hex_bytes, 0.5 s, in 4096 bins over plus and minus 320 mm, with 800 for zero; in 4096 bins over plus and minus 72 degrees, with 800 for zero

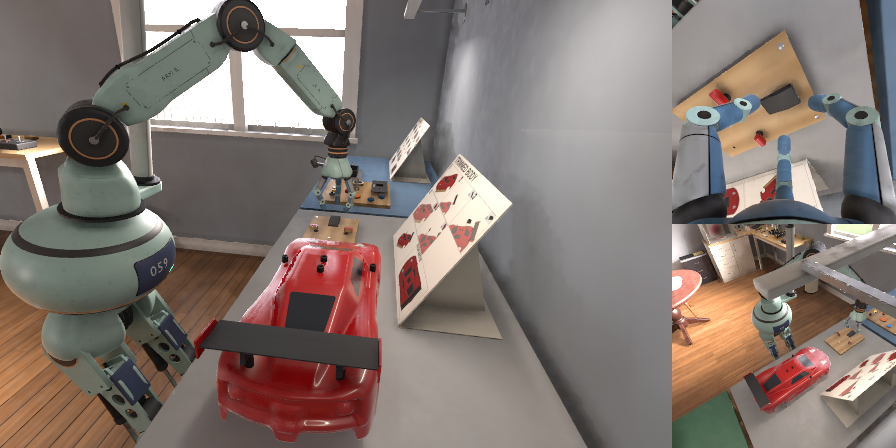R 13 355 1013, 0 100 -1, 92 0 38, 62, tips 0 -39 147, 34 20 146, -34 20 147. Base. Camera 432, 2 38 92, 100 -4 0

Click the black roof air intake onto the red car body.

81680A83E80080180A8F5800800800800800800800800800800800800
